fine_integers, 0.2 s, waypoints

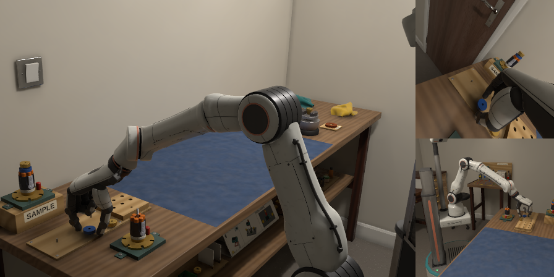R 584 -414 28, 3 -1 -100, 94 -33 3, 25, tips 21 34 176, 21 99 178, 9 62 105, -14 57 93, -31 55 85. Base. Camera 380 789 703, -9 -94 -33, -100 8 3
58414,-41353,2849,25443,17962,241,2530,2131,3375,17644,2149,9888,17806,907,6183,10531,-1387,5727,9349,-3058,5497,8474,0,0,0

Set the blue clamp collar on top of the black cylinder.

58403,-41349,2858,25448,17957,236,1743,2131,3975,17644,2148,9388,17806,882,6191,10497,-1394,5727,9347,-3029,5497,8484,1,-1,0
